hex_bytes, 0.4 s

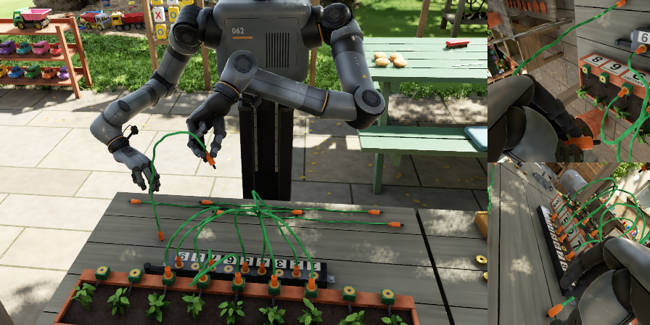R -315 744 990, 18 96 -23, 73 -28 -62, 38, tips 17 19 124, 26 74 125, 6 73 125, -13 40 67. L -102 508 796, 3 48 -87, 91 -37 -17, 5, tips 15 -33 124, 24 -55 125, 6 -52 125, -14 -43 57. Base. Camera 879, -2 56 83, 100 4 0

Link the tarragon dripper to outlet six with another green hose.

82D8488448874D1247B8080185A7F47F67A17F38007A77F38008007F2800800800800800800FFF800800800800800800800800800800800800800800800
